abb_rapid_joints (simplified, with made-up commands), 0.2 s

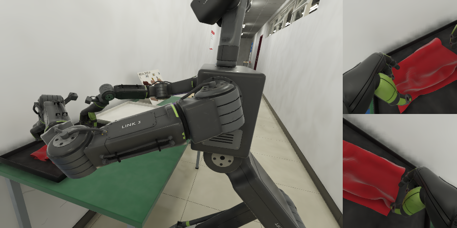R joints 69 27 -71 77 42 -69 60, 639 -127 835, 0 10 -99, 99 -13 -1, 28, tips 15 17 124, 15 76 125, 6 43 74, -10 40 66, -21 39 60. L joints 70 23 -66 69 57 -58 42, 652 61 863, -4 -29 -96, -99 13 0, 47, tips 15 -4 124, 15 -89 125, 6 -44 74, -10 -41 66, -21 -40 60. Torso joints 360. Base. Camera 71 618 1235, 18 -93 -33, -98 -21 6
T_ROB_R: MoveAbsJ [68.5,26.9,-70.9,77.0,41.8,-69.0,59.9], v10, fine, tool0;
T_ROB_R: g_MoveTo 27.5;
T_ROB_R: Set_thumb [15.1,17.3,124.5];
T_ROB_R: Set_index [15.2,76.4,125.2];
T_ROB_R: Set_middle [6.4,43.2,73.9];
T_ROB_R: Set_ring [-9.9,40.0,66.4];
T_ROB_R: Set_little [-21.0,38.7,59.7];
T_ROB_L: MoveAbsJ [69.6,22.6,-66.5,69.2,57.3,-57.8,41.7], v10, fine, tool0;
T_ROB_L: g_MoveTo 47.1;
T_ROB_L: Set_thumb [14.9,-4.4,124.1];
T_ROB_L: Set_index [14.7,-89.2,125.0];
T_ROB_L: Set_middle [6.1,-43.7,74.2];
T_ROB_L: Set_ring [-9.9,-40.8,66.1];
T_ROB_L: Set_little [-21.4,-39.5,59.7];
Set_torso [359.6];
Set_base [0.0,0.0,0.0];

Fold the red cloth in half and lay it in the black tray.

T_ROB_R: g_MoveTo 27.6;
T_ROB_R: Set_thumb [15.2,16.3,124.4];
T_ROB_R: Set_index [14.9,76.8,125.1];
T_ROB_R: Set_middle [6.4,43.2,74.0];
T_ROB_R: Set_ring [-9.9,40.1,66.4];
T_ROB_R: Set_little [-20.7,38.6,59.7];
T_ROB_L: MoveAbsJ [69.7,22.6,-66.4,69.1,57.5,-58.0,41.4], v10, fine, tool0;
T_ROB_L: g_MoveTo 47.3;
T_ROB_L: Set_thumb [14.8,-3.9,124.3];
T_ROB_L: Set_index [14.5,-90.0,125.7];
T_ROB_L: Set_middle [6.1,-43.8,73.6];
T_ROB_L: Set_ring [-9.9,-40.7,65.6];
T_ROB_L: Set_little [-21.1,-39.6,59.2];
Set_base [0.1,0.0,0.0];
